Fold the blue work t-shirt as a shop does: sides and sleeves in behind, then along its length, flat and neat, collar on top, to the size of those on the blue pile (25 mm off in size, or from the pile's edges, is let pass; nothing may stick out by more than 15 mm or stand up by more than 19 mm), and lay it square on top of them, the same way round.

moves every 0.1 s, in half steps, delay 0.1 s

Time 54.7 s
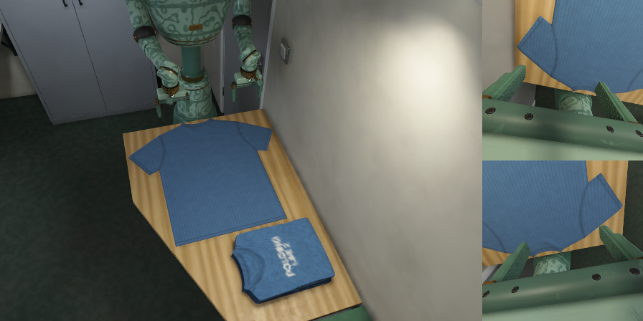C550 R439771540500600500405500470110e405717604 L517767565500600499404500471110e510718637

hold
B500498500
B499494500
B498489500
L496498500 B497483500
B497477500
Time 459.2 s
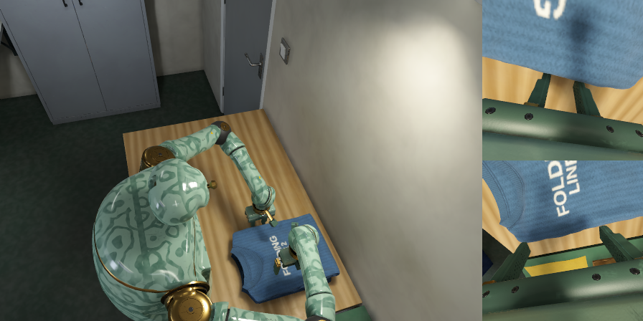C550 R557800381500600500596500530110e555733309 L531829438500600500405500470036e489748491

L484500512
L477500508
L473498504
L469500499
L464500495
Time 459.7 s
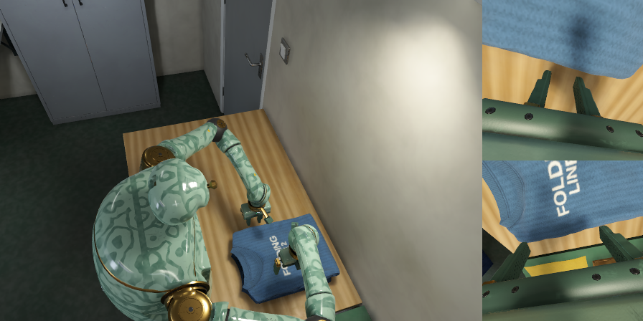C550 R557800381500600500596500530110e555733309 L526829441500600500405500470036e485747495

L463500491
L461500487
L464502484
L468502484
L482500491
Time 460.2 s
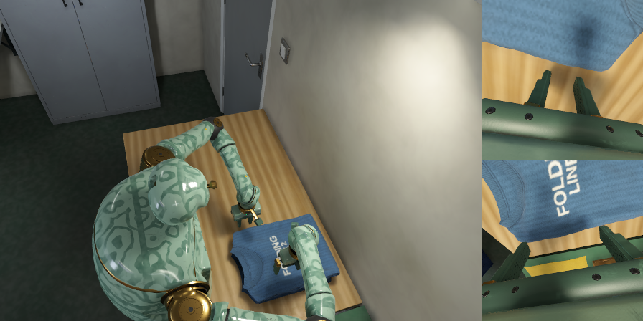C550 R557800380500600500596500530110e555733309 L517830438500600500405500470036e482748497

hold
hold
hold
L500500496500502500500
L503500492
L504500489
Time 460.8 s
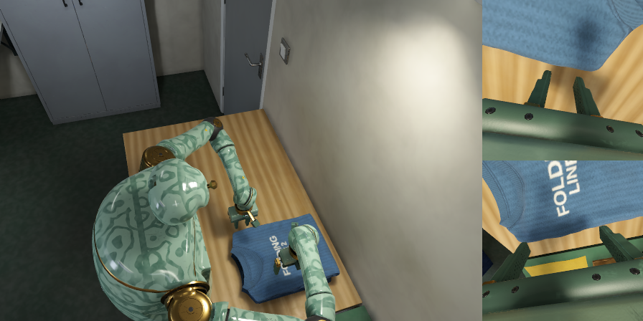C550 R557800381500600500596500530110e555733309 L515830437500600500405500470036e482749496

L504500489
L502500490
L501500488
L503500488
L503498488
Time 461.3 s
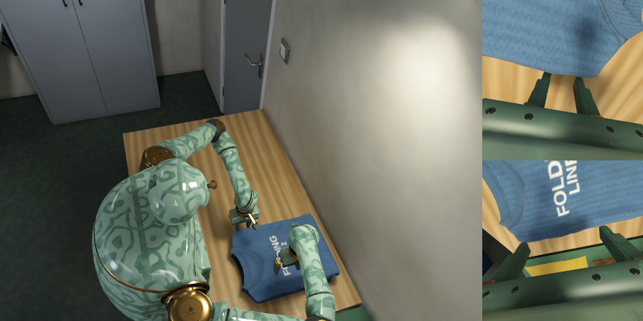C550 R557800381500600500596500530110e555733309 L516830434500600500404500470036e484749495

L504498489
L502498490
L502500490
L501500493e509496496
L502500495
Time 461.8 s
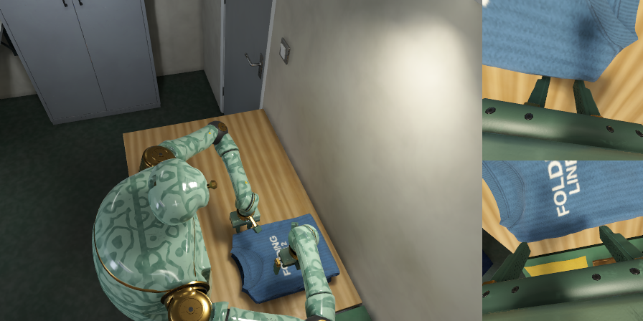C550 R557800381500600500596500530110e555733309 L516830431500600500404500471036e486750493

hold
L499498498
hold
hold
hold
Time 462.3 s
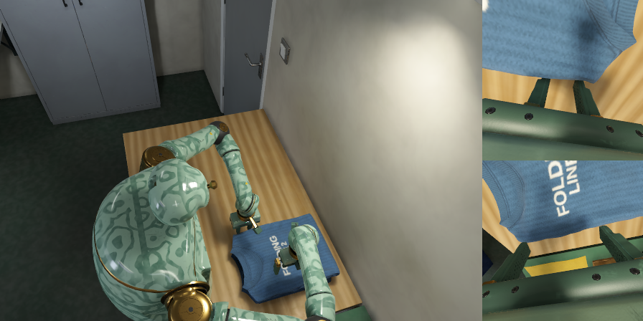C550 R557800380500600500596500530110e555733309 L517830431500600500404500471036e488749492

L499498507498500501500
L495494513498498501505
L496486515
L497478512500500500511
L498472510
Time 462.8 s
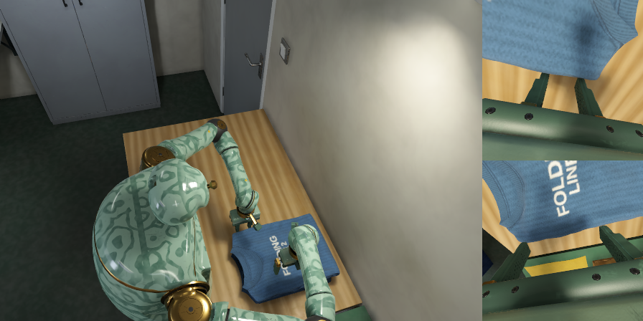C550 R557800381500600500596500530110e555733309 L516828433500600499405500470049e486748494

L500470509500500500509
L501468506
L503466505500500500510
L507462501
L509462496500500500510
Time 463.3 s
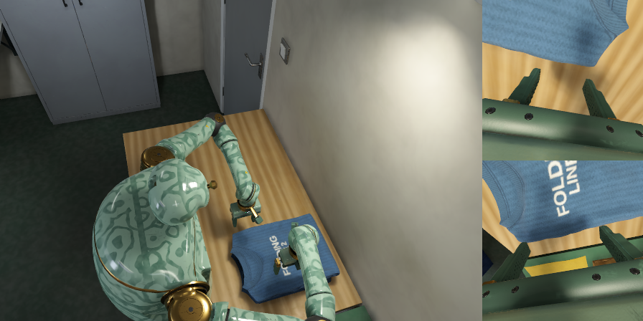C550 R557800381500600500596500530110e555733309 L517819435500600499405500470068e484743497

L513462490
L517464485500500500510
L519466480
L521468475500500500509
L524470471
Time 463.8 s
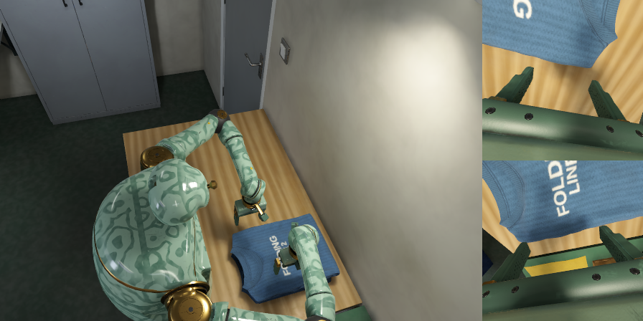C550 R557800381500600500596500530110e555733309 L521810431500600499405500470097e488737495

L526472470500500500508
L525476468
L525478468500500500505
L523480469
L518484474
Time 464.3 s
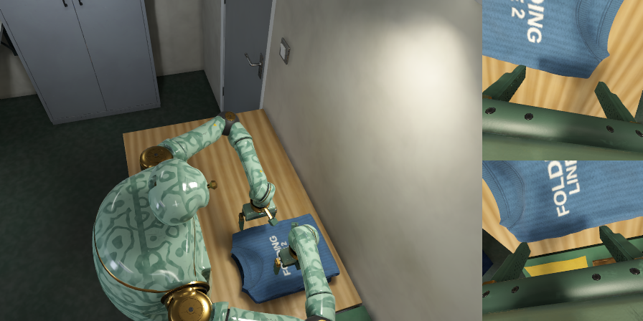C550 R557800380500600500596500530110e555733309 L528803423500600500405500470110e496732488

L510492484
hold
hold
hold
hold
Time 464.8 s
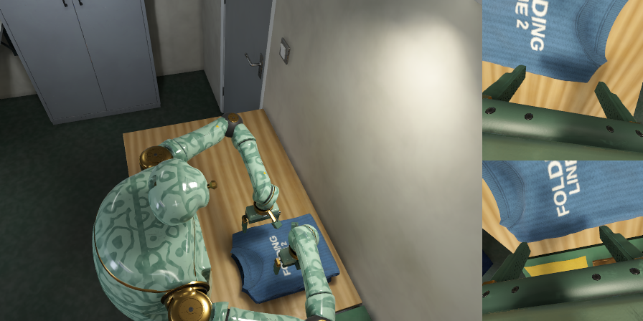C550 R557800381500600500595500530110e555733309 L530801420500600500405500470110e500731485

R506500508500508500500
R516502519500514500496
R521502526500520500500
R522502527500522500497
R523504529500524500500
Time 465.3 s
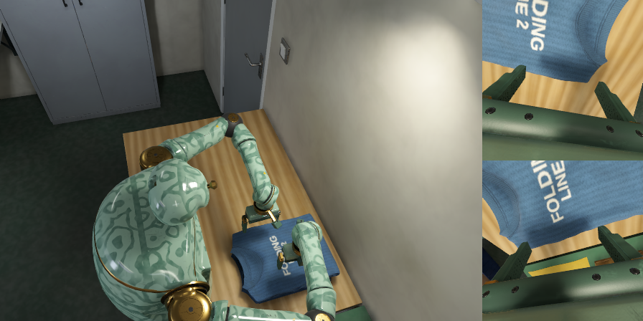C550 R560801385500600500598500518104e556733313 L530802420500600500405500470110e499731485

R525506530500528500497
R526508532500530500500
R524508533502530499497
R524510533501532497500
R526512532499534498496
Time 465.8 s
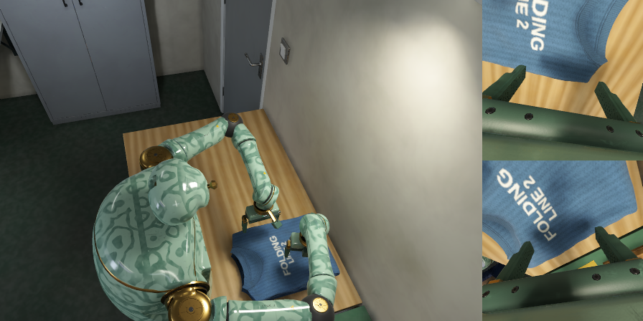C550 R567803393500600500600500491098e556734322 L530802420500600500405500470110e500731485

R526514532500534500500
R523514531502534499497
R523516529502536499500
R523518529499536498496
R520522528499536498500
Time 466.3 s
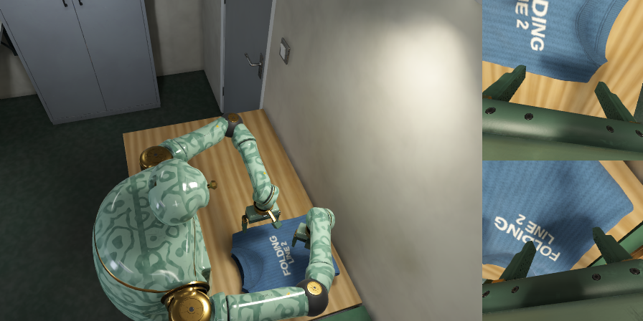C550 R574807402500600500591500459087e554736333 L530801420500600500405500470110e500731485

R516522525502536499496
R516524524502536499500
R514526520500536500497
R511526519500536500500
R510526517501534497497
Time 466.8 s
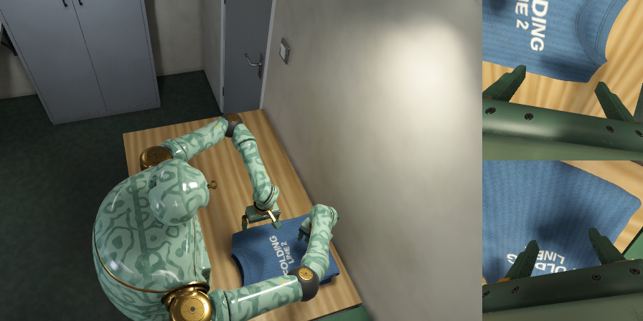C550 R579814408499600500572500431080e550740344 L530801420500600500405500470110e500731485

R509526515501532497500
R509526514500530500500
R505526511500530500500
R502526510500528500495
R503524507499526498500
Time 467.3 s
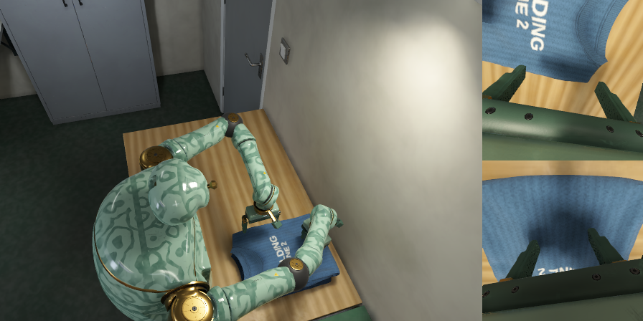C550 R581822412499600500548500412072e546745352 L530802420500600500405500470110e499731485

R503524505501524497500
R503520505502520499500
R500518504500516500500
R499510503500510500500
R498502501500504500497
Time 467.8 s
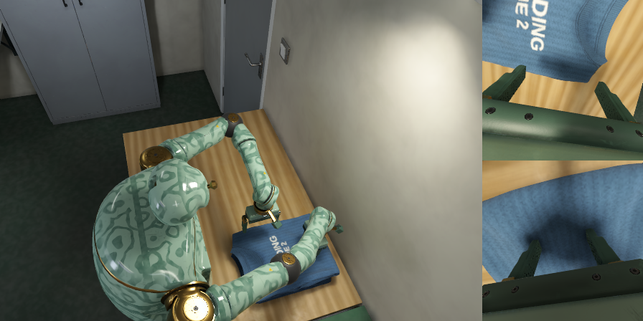C550 R582827413500600500531500405072e541750358 L530802420500600500405500470110e499731485

R499500498500500500508
hold
hold
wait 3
R500502500
hold
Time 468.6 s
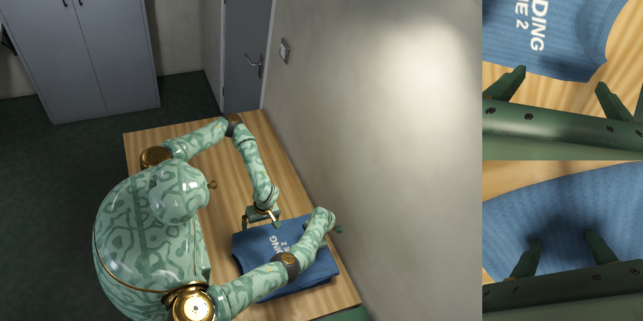C550 R582828413500600500530500405070e541750358 L530801420500600499405500470110e499731485

hold
R497502499
hold
R500502500
R500502500
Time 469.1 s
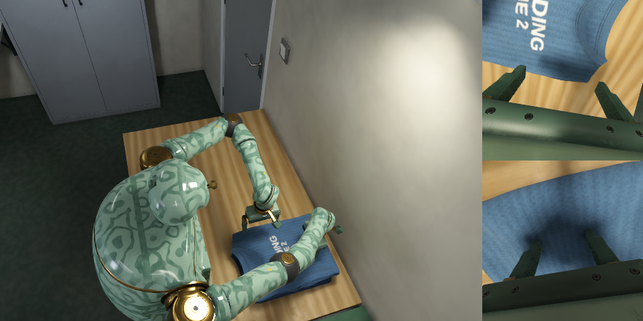C550 R582828413500600500530500405070e540750359 L530801420500600499405500470110e499731485

hold
hold
hold
R503502501
R504504500
R505502502
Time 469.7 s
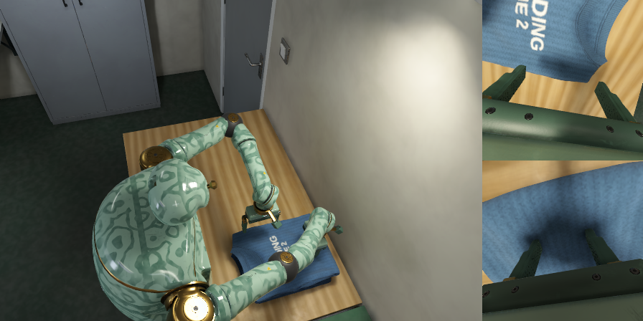C550 R582828414500600500530500405070e539751360 L530801420500600499405500470110e499731485

R507502501
R508504503
hold
hold
R504504498
